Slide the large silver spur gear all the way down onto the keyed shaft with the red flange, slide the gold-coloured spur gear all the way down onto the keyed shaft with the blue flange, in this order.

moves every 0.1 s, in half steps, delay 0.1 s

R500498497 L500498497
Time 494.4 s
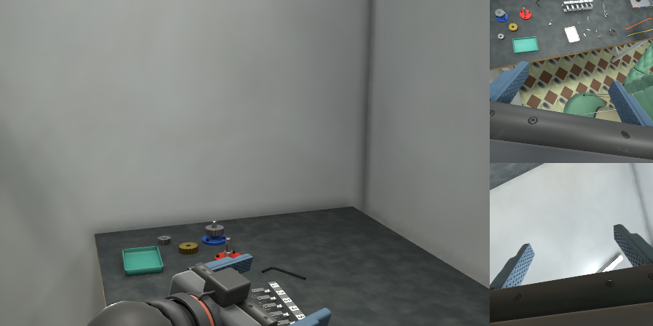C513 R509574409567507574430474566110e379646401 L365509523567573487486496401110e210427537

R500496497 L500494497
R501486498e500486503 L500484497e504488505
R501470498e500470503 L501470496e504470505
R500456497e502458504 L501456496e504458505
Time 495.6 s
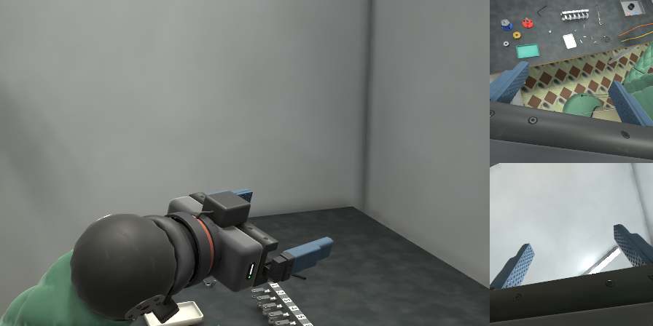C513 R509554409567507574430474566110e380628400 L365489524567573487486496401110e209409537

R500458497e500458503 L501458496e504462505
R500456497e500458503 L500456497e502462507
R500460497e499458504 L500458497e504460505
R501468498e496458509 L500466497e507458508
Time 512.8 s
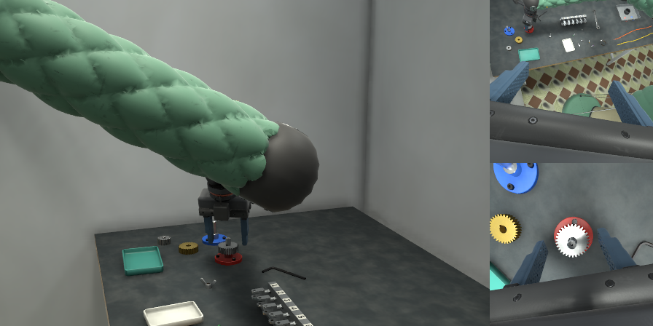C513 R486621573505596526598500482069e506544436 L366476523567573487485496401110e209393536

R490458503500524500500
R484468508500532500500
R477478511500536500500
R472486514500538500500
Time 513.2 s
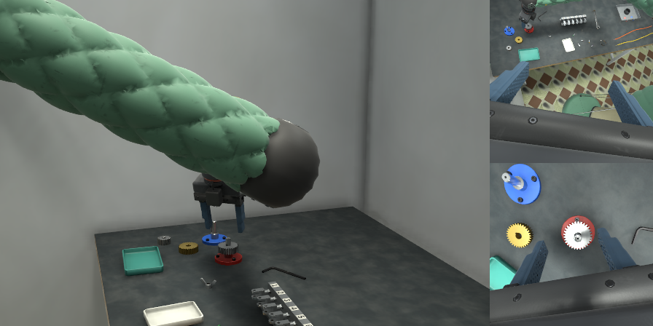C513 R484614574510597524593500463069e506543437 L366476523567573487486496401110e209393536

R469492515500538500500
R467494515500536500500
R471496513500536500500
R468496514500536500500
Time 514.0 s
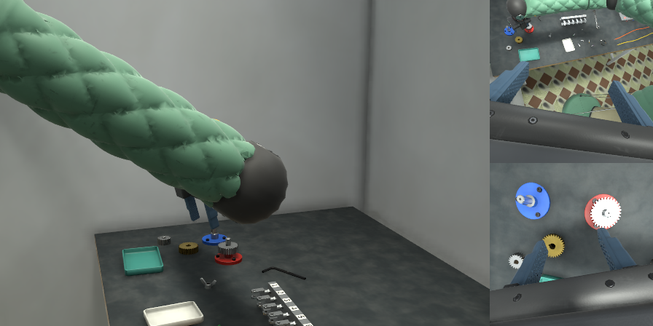C513 R472613581521597515561500420069e497553450 L365476523567573487486496401110e209393536

R468498514500538500500
R471496513500536500500
R468498514500536500500
R469502512500536500500
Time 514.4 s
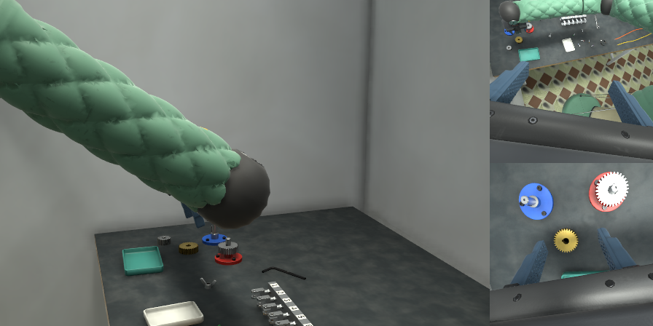C513 R467613583524597510540500408069e491557457 L365476524567573487486496401110e209393536

R473510510500538500500
R478518506500532500500e470512538
R486522502501524498500e482500531
R494516501501514498500e491496523
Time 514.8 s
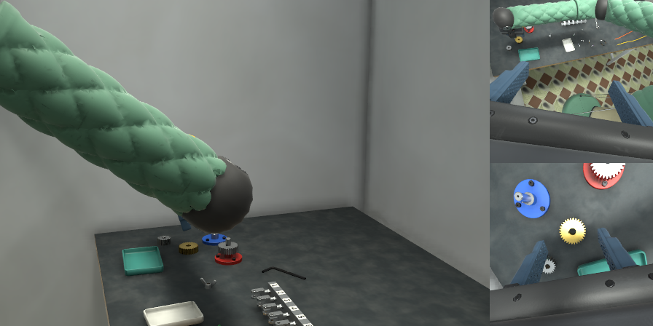C513 R461616586526597503513500401069e485561463 L365476524567573487485496401110e210393536

R498508499500506500500
hold
hold
hold
hold
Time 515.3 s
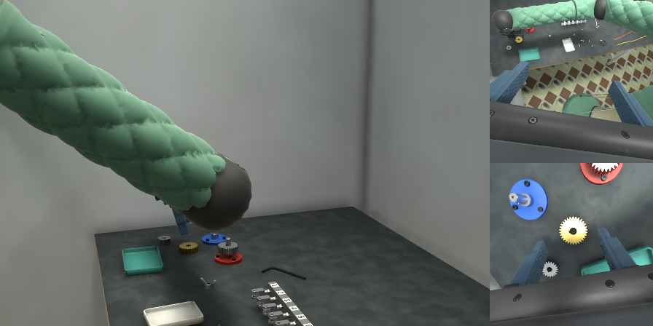C513 R460618587526597502508500400069e484561464 L365476523567573487486496401110e209393536

hold
R502498497
hold
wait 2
R502510497
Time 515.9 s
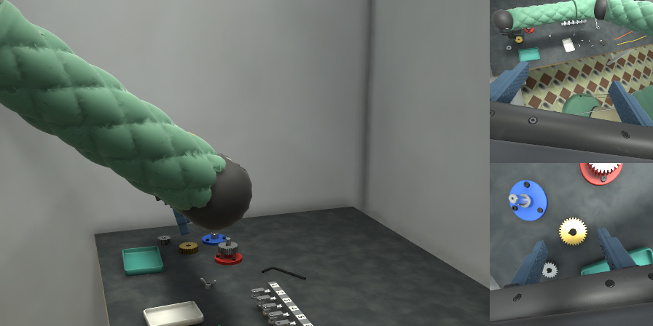C513 R461618586526597502509500400069e485560464 L365476524567573487485496401110e209393536

R505524496
R506536495
R505540496
R504538498
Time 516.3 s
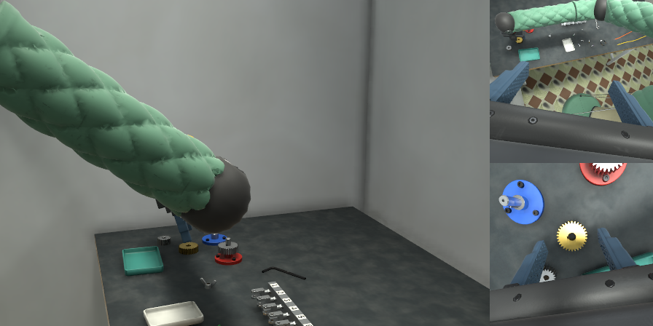C513 R462624586526597502509500400069e484561464 L365476523567573487485496401110e210393536

R501528498500502500489
R500518497
R500512497
R498506499
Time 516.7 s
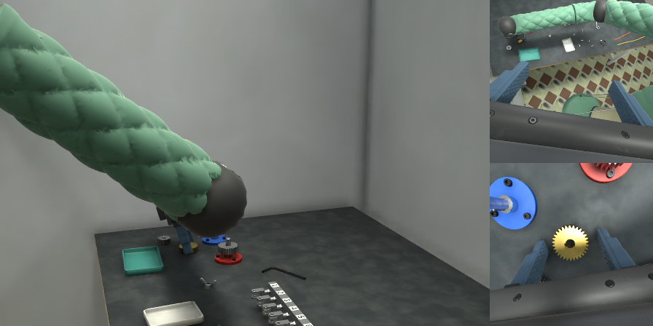C513 R463631586526597501507499400059e483563464 L365476524567573487486496401110e210393536

hold
hold
R500496500502500501475
hold
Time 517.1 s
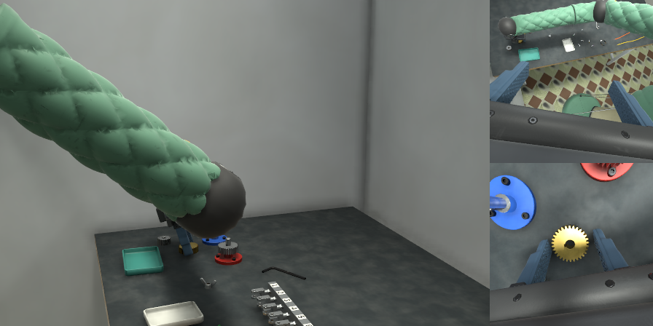C513 R462631586526597502508500400049e482563464 L365476523567573487485496401110e209393536

R500496497
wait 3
R500480497
R498464499500496500500
R500456500500486500500e506488509
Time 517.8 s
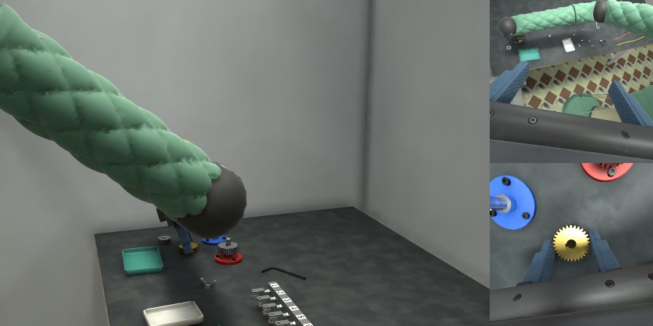C513 R462631586526597502508500400047e483563463 L365476524567573487486496401110e209393536

R500456500498474499500e511486505
R500456500500466500500
R499458502500462500500
R500458503500462500500
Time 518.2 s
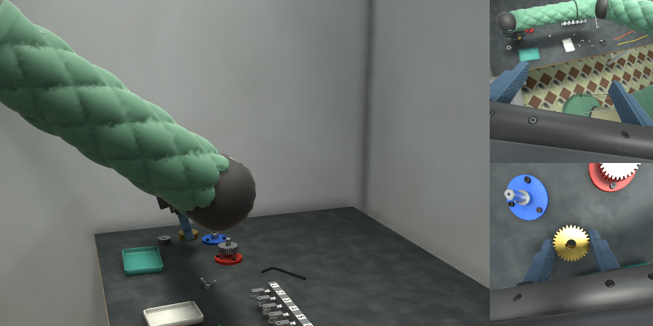C513 R462622586525597506524500403047e487559462 L365476523567573487485496401110e209393536

R504460505500464500500
R507462510500462500500
R512466514500462500500
R517470520500462500500
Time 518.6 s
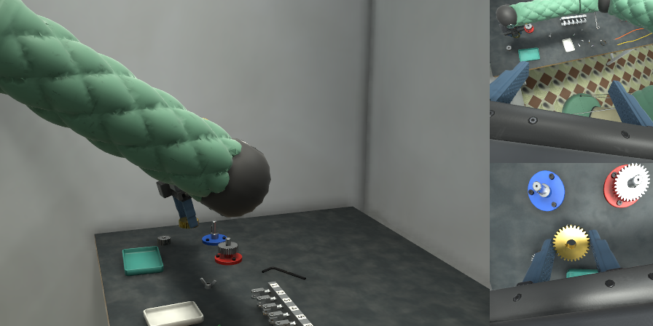C513 R463615587523597512547500412047e492553461 L365476523567573487486496401110e209393536

R521480523500462500500
R523488527501462498500
R523492527501464498500e498490516
R523494527500464500500
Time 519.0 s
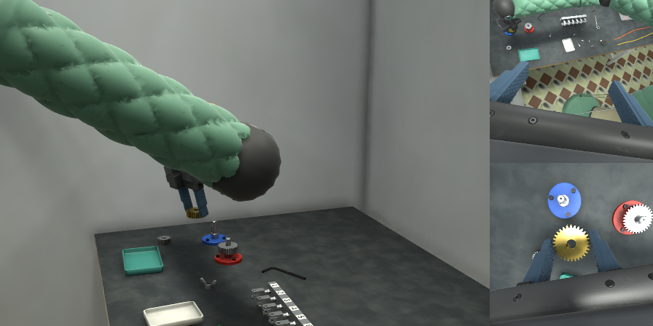C513 R467611592519597518570499428047e495548462 L365476523567573487486496401110e209393536

R523494527500462500500
R524496528500462500500
R524500525500462500500
R521504523503462500500
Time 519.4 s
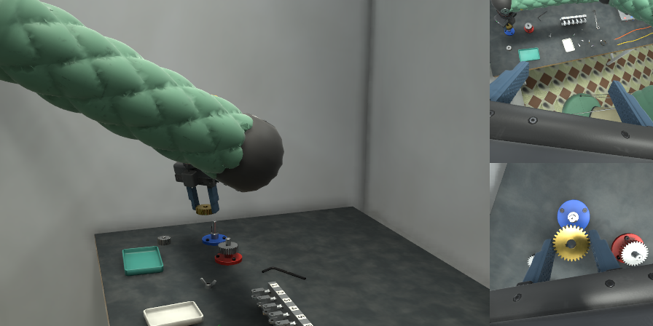C513 R473611599513597522588499453047e496545464 L365476523567573487486496401110e209393536

R516512519503464500500
R509520511500474500500
R504520505500486500500
R500512500
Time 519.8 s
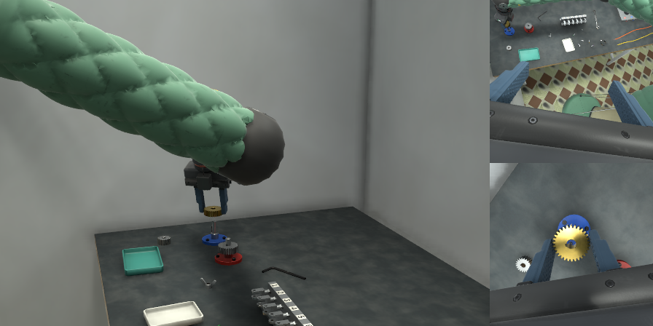C513 R477614603507597525597499476047e497543466 L365476523567573487486496401110e209393536

R498502499
hold
hold
hold
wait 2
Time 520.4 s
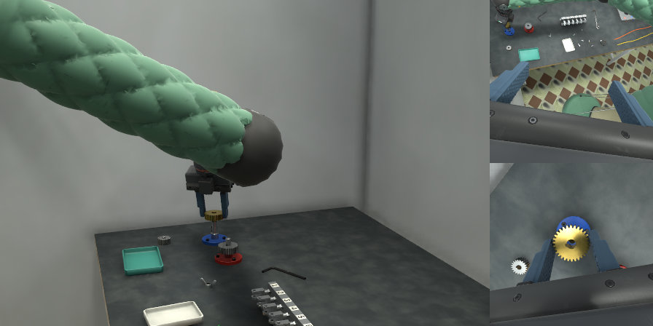C513 R477616604507596526597499478047e496544466 L365476523567573487485496401110e209393536

R497494498
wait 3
R498498499
R498502499
R498506499498500499500
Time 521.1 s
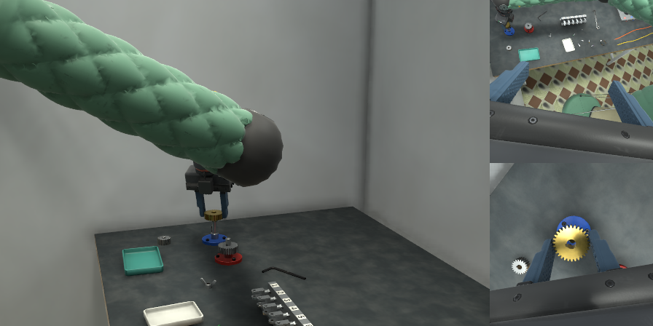C513 R477616604507596526597499477047e496544466 L365476523567573487486496401110e209393536

R500506497
R500506497
R500506497
R498506499
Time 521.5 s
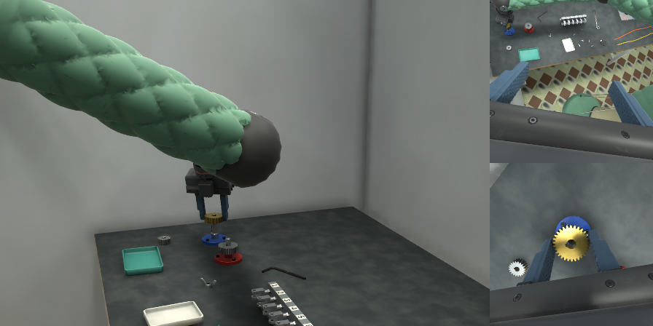C513 R477618604507597525597499477047e496544466 L365476524567573487485496401110e209393536

R498508499
R498508499
R498506499
R498506499
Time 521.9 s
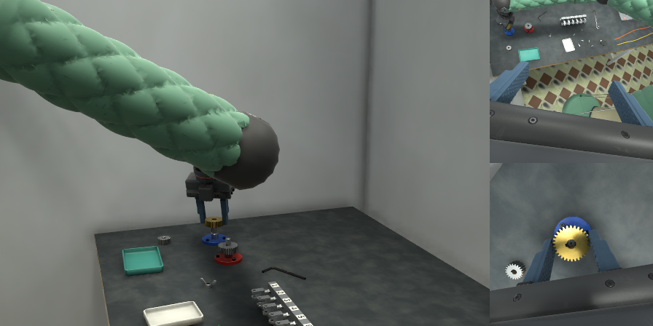C513 R477621604507597525597499477047e495545467 L365476523567573487486496401110e209393536

R498506499
R498508499
R498506499
R498506499
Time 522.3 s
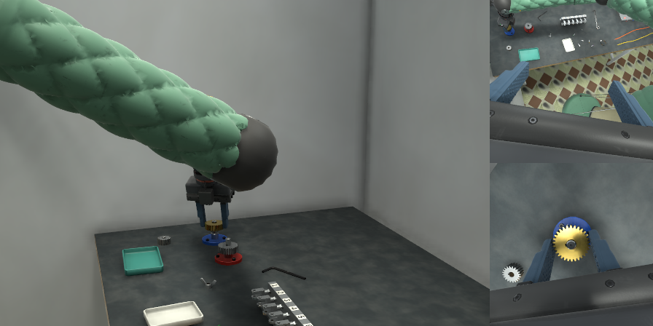C513 R477623604507597525597499477047e494546467 L365476523567573487485496401110e209393536

R498506499
R498506499
R498506499e483514513
R498504499
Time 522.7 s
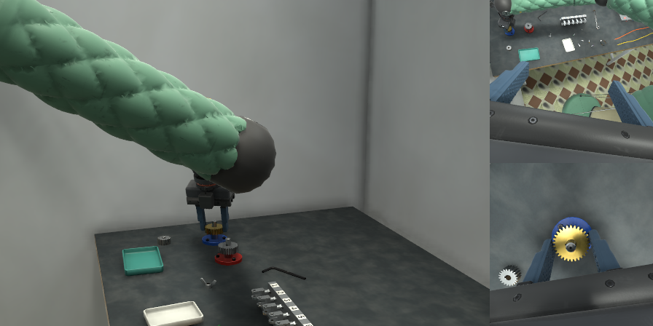C513 R477626604507597525597499477047e494547467 L365476523567573487485496401110e209393536

hold
hold
hold
R498496499
hold
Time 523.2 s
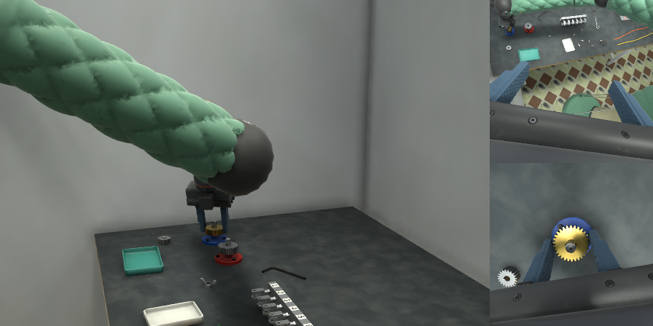C513 R477626604507597525597499478047e493548467 L365476523567573487485496401110e210393536

hold
hold
R498496499500500500513
hold
hold
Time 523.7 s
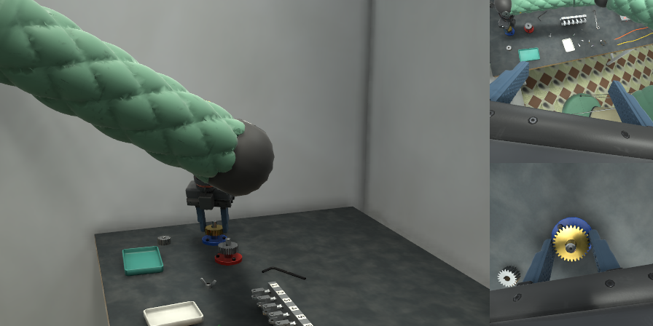C513 R477626604507597525597499478053e493548467 L365476523567573487486496401110e209393536

hold
R500492497500500500510
R500482497
R498462496
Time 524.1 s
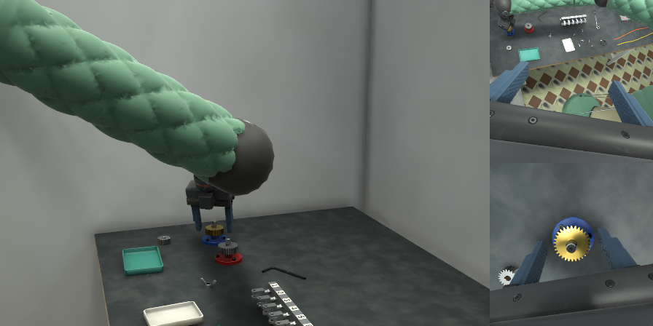C513 R477626604507597524597499478070e493548467 L365476524567573487486496401110e209393536

R494438491
R490424480502500501540
R482424460
R476436448500500500500
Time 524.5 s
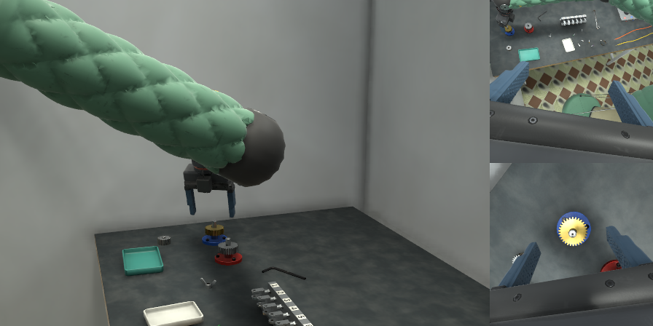C513 R476613601507597525597499477102e497543465 L365476523567573487485496401110e209393536

R476446448
R481460459
R485472469
R489484482
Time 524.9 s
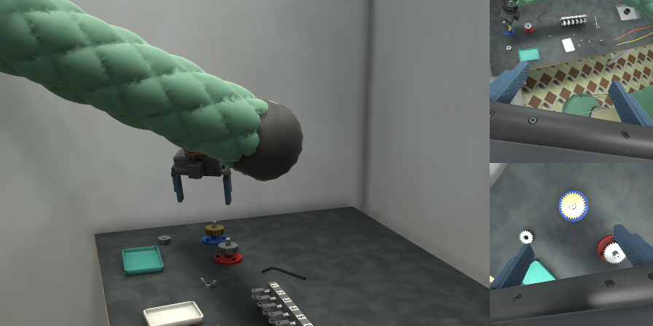C513 R472603592507596525597499477110e503539457 L365476523567573487486496401110e209393536

hold
R497496498
hold
hold
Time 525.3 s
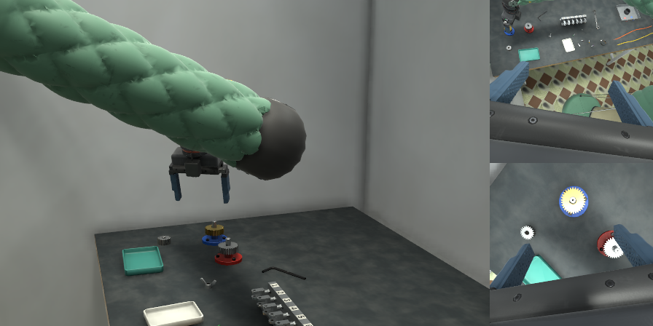C513 R471602590507597525597499477110e504538455 L366476524567573487485496401110e210393536

hold
hold
hold
hold
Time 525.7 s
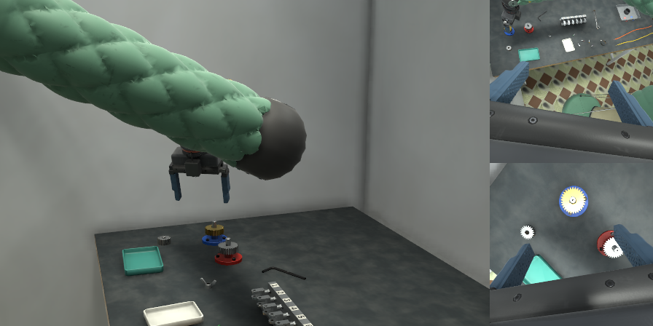C513 R471602590507597525597499478110e504538455 L365476523567573487485496401110e210393536

hold
hold
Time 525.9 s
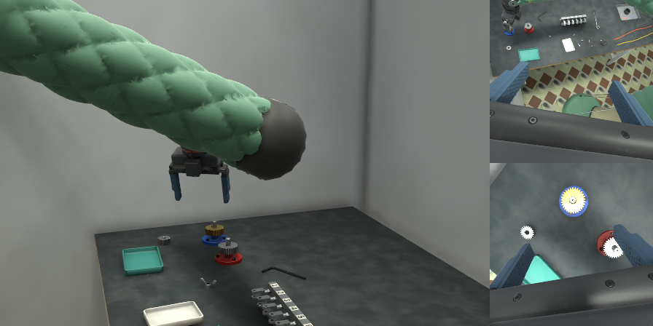C513 R471602590507597525597499478110e504538455 L365476523567573487485496401110e210393536

hold
hold
hold
hold
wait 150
done
